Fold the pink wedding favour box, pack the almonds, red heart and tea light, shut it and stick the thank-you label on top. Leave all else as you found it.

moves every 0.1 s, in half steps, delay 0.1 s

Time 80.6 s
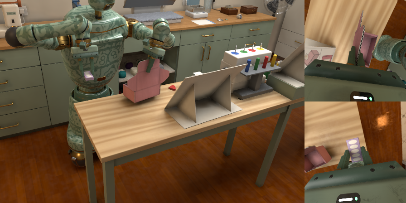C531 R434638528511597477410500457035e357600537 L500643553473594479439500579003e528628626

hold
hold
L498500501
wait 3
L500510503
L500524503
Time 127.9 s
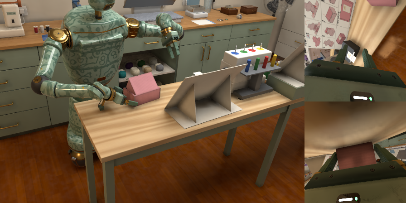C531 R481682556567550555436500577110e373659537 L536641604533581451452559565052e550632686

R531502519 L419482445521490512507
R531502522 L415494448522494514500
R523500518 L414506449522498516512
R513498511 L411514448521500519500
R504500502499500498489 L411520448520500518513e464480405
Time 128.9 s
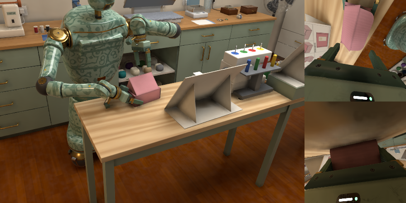C531 R488683560568550554438500578106e379660538 L492649578515597483440523576090e535615636

L484506492
hold
hold
hold
hold
hold
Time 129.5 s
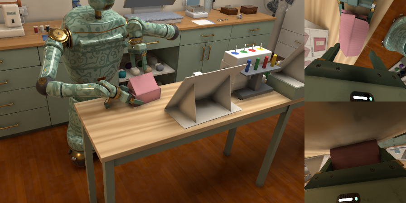C531 R488683560568550554438500578106e379660538 L490650577514597482440523576090e534615635

L505530496500502500497
L509560491500502500497
L509568489
L507552490e499554498
L509528489
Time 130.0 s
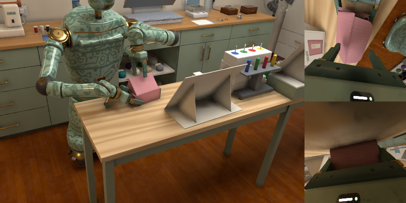C531 R488683560568550554438500578106e379660538 L491662575514597482440523577087e534626634

L511506487500500500484
L511496485
L511494485500500500490
L511496485500500500483
L509502489501502502490
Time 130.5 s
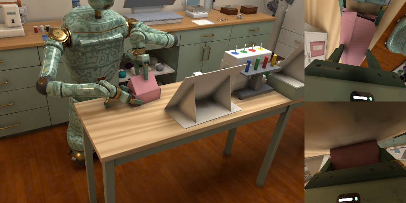C531 R488683560568550554437500578106e379660538 L495661570516597480440525576063e533627633

L500512500501502502490
L495520506500502500490
L491528511499500498490
L489532515501500502490
L487536517507500507500
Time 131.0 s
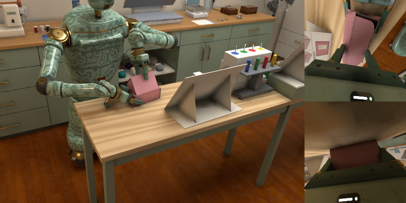C531 R488683560568550554437500578106e379660538 L495662571521594473442534574061e534629634

R500502500500500500510 L486538518517500513500
L484540522524500520490
L483540524529500523490
R501500502500502500500 L484538522532500524500
R499498506500504500500 L487534517529500523490
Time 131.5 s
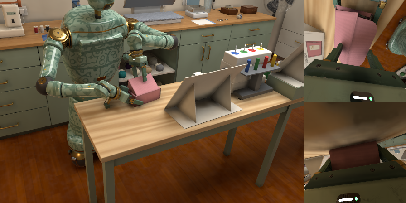C531 R488683560568550554438500578110e379660538 L491666575514597482440523577078e534630635

L491534511524500520490
R497498507 L496536505518500514490
L498538501e496534498
L500534500e493532497
L500530497510496507473
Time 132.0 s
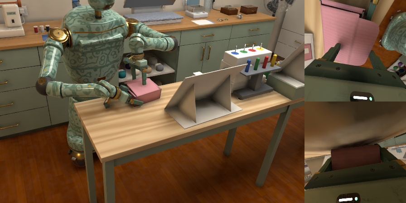C531 R488683560569550553439499579110e379660538 L490671577509599489441514580088e534633635

L502522496
L502522496
L505516494
hold
hold
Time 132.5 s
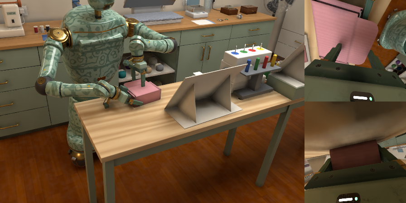C531 R488683558570550551441500581110e378660538 L489673578506600493442509581077e534635635

hold
hold
hold
R502500499500500500500 L502500499500500500500
hold
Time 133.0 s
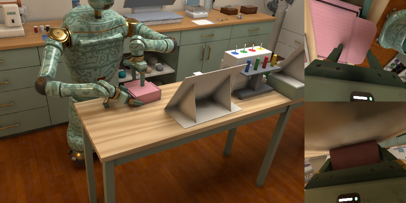C531 R488683558570550551442500581110e378660538 L489672579506600494443508582064e534634635

hold
R497500507
hold
R497500510500498500500 L498502501497498500520
R497502510500502500500 L491504509497502500500
R499502508500504500489 L489494513498504501500
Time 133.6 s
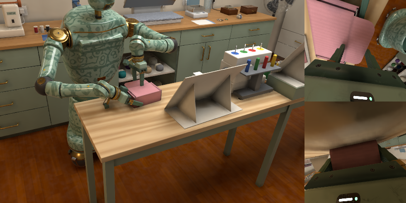C531 R488683558571550550442500582110e377660538 L489673579506600493443509582081e534635635

R503502500 L495470504
R502502496 L506448488
L514440478
R500502500501500502493 L516438474
R500502500501500502504 L514432478e492456489
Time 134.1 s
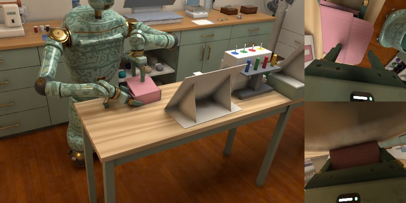C531 R489684558572550549444500583106e377660538 L490662577505600492444509583081e534625633

L515436477501500502500
L523454466502500503500
L521474465505500504483
L515488479
L505496494
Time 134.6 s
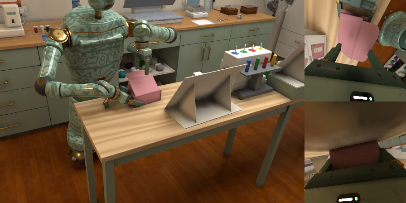C531 R489684558572550549444500583106e377661538 L494651569503600496444505583064e530618630

hold
L500500500
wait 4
L500500500500500500540
hold
hold
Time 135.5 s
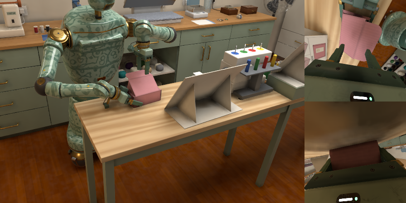C531 R489684558572550549444500583106e377661538 L495650569503600495444505583084e530618630

hold
L494504509501500502500
L485512523506500505500
L483524527509500506500
L491538514
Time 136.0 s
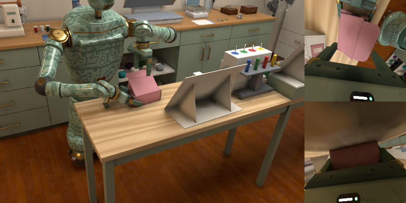C531 R489684558572550549444500583106e377661538 L493652571501600498444502583104e531619631

L502542496
L513534481
L517526476
L515530477e490536490
L516536478
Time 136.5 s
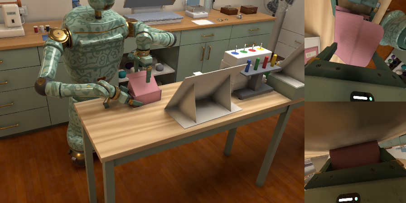C531 R489684558572550549444500583106e377661538 L494660569500600500444500583105e531625630

L517536476
L518532474
L517524473
L515518477
hold
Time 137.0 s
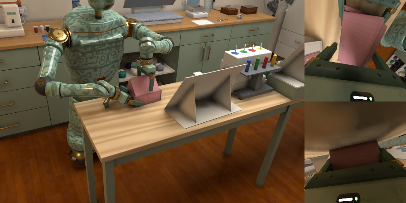C531 R489684558572550549444500583106e377661538 L499669562500600500444500583105e527634627

L496494508
L479478530
L471466545
L466460552
L472456543
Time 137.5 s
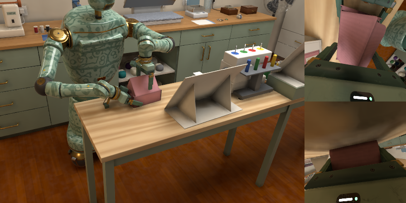C531 R489684558572550549444500583106e377661538 L495665568500600499444501583104e531628630

L485452523e505462506
L496454505e496468498
L503466493
L504480492
L502492496
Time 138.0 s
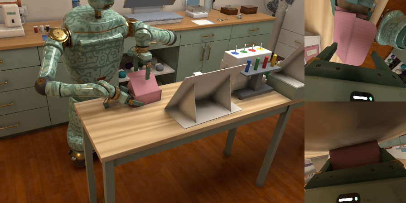C531 R489684558572550549444500583106e377660539 L493655571500600500444500583104e531621630

hold
L500498500
L500498500500502500476
L500498500
hold
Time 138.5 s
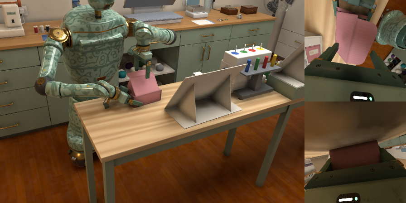C531 R489684558572550549444500583106e377660539 L494655570500600500445500583080e530621630

hold
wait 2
L500506500497498500500
L500514500496498498500
L500520500
L502520499498500497500
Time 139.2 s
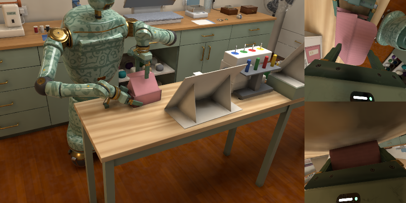C531 R489684558572550549444500583106e377660539 L494657570501600498444502583080e531623630

L503518498495500496500
L504516495494500495500
L505516494492500496500
L504514492492500496500
L506514491492500496500
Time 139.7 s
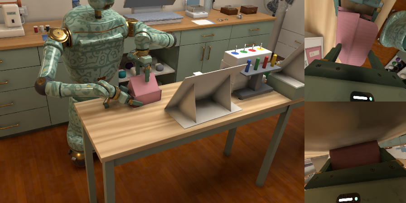C531 R489684558572550549444500583106e377660539 L495661569504600493444509583081e531628631

L507512490491500494500
L507512490490500493500
L507512490490500493500
hold
hold
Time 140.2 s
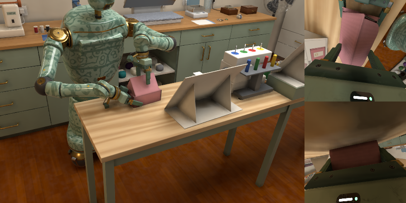C531 R489684558572550549444500583106e377660539 L496664566509598485445517582081e532632632

L500500500
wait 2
L502504496505500504500
L504510495510500507488
L502508496509500506500
hold
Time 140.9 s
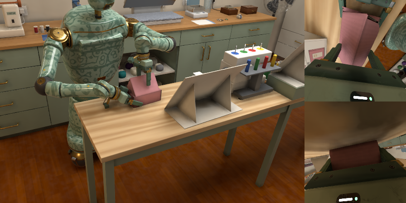C531 R489683558572550549444500583106e377660539 L497666566506599489445513582079e531632631

L498504501
L498502501
L495494506
L493484510503500500490
L494484509501500502490
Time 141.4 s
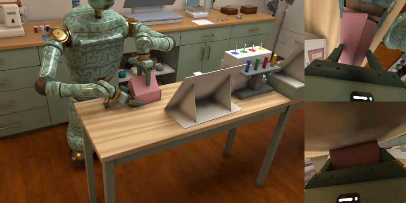C531 R489684558572549549443500582106e377660539 L497664566507599490445512582069e531630630

R499502498500502503500 L496492505501500502484
hold
hold
hold
hold
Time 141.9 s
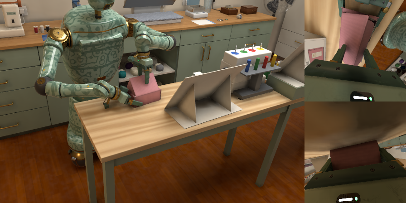C531 R488684558572550549444500583106e377660539 L496663567506599491445511583054e531629631

R500502500
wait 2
L498510504495498496500e502518503
L495520506490496493500
L496526508486498491500
L497524507486498491500
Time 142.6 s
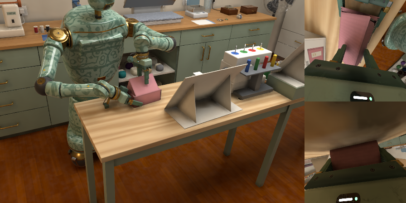C531 R489684558572550549444500583106e377661538 L495666568509599486444517581054e532634632

L497520507496500498500
L497514507509500506500
L498510504510500507500
hold
hold
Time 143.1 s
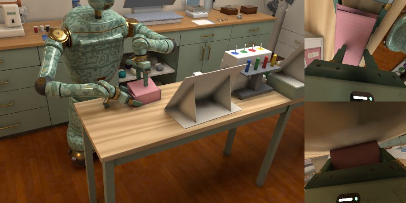C531 R489684558572550549444500583106e377660538 L495670569509599486444517581053e532635633

hold
L493496510506500505500
R500502500500500500510 L486492522510500507500
L483496527509500506500
L483504524507500503500
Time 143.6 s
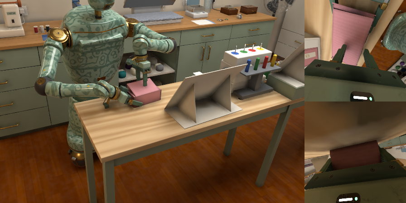C531 R489684558572550549444500583110e377661539 L493669572506599490443511582053e533633633

L487512517
L493514507
L498516504
L498516504e498522504
L500516503
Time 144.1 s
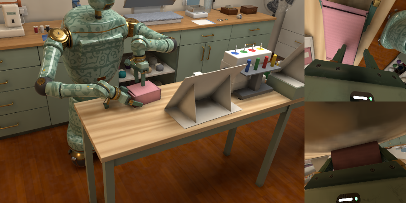C531 R489684558572550549444500583110e377661539 L491672574505600492443509582054e533635634

L498512501
L500510500
L498506501
hold
L500506500501500502500
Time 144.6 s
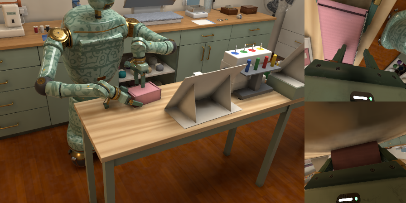C531 R489684558572550549444500583110e377660539 L491674575506600492443510582054e533637634

hold
hold
L498500501501496502500
L498490501501494502500
L498476501
L498466501500498500500
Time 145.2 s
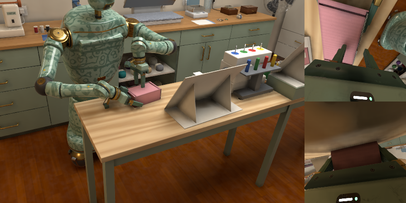C531 R489684558572550549444500583110e377660539 L491673574505600492441509580053e533635634

L498474501
hold
hold
hold
R478494486500498500500
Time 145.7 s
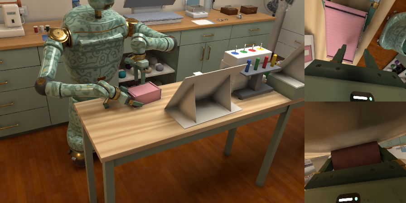C531 R489684558572550549444500583110e377660539 L491669575505600492441509580053e533632633

R455490471500496500500
R441476463500496500500
R442462460500496500500
R444446459
R448436461
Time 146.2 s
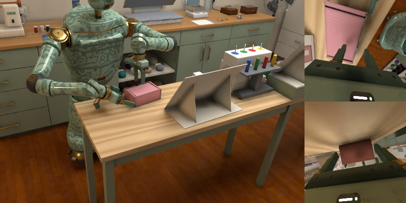C531 R475677548570550551442500581110e366655537 L491669575505600492441509580053e533632633

R471422474496500505500
R495414486494500509460
R511410495493500510460
R512418496493500510460
R508446497496500508460
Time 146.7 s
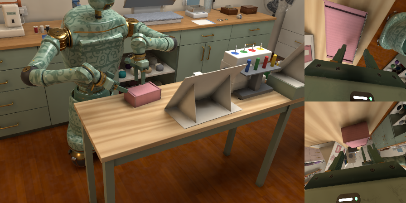C531 R472657544567556548442500581070e366645533 L491669575505600492441509580053e533632633

R504476499498500504460
R501494502498500501477
hold
R498498501
hold
hold
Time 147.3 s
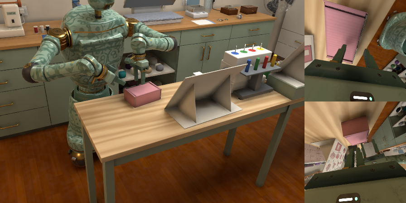C531 R473652544565559547442500581008e369640532 L491669575505600492441509580053e533632633

hold
L517464503495500496497
L536434506486502491500
L563430509478502484500e531472539
L584446511471502477492
L595456513467500475500
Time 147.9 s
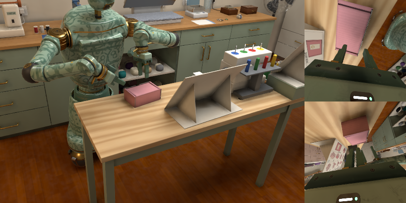C531 R473652544565559547442500581008e369640532 L500657576514597481443524579042e539627641

L597454514465500476493
L595456515467500475500e529534568
L591462521468500476493e524544567
L583480544474502482500e522550585
L574500568483504487500e520552604
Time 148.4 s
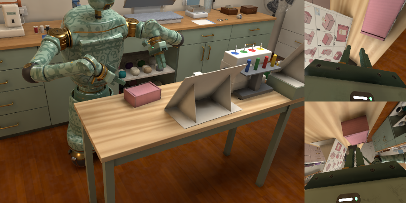C531 R473652544565559547442500581008e369640532 L523647579531584455451555568028e545633656

L569508579487506489500
L567512580489506491500
L566512578487506492500
L566512578487506492500
L565512576489506491500
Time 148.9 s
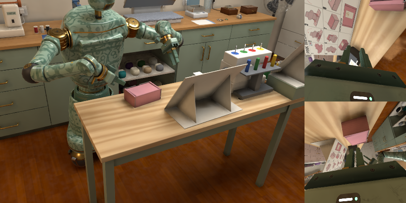C531 R473652544565559547442500581008e369640532 L544649600536572441460569560028e547645695

L561510574489506491500
L553506563490504493500e458384646
L542504548491504494500e450320612
L535502541491506494500e444324573
L541504550491506494500e437358553
